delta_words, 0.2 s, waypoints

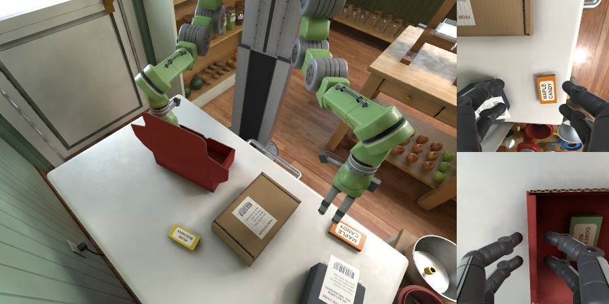R -182 674 532, 0 100 1, 88 0 -47, 27, tips 19 -21 147, 18 23 146, -18 23 147, -18 -22 146. L 317 573 258, 5 99 -15, 70 7 71, 77, tips 18 47 147, 18 -46 147, -18 -46 147, -18 47 147. Base. Camera 1623, 4 81 59, 100 -5 0

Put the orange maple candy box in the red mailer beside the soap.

R right 0 close 15t500508500i500492500m500492500r500508500 L right 76 down 43 near 26 tipaway 7 ccw 9 tipleft 3 open 1t500500500i500499500m500499500r500500500 B500500500
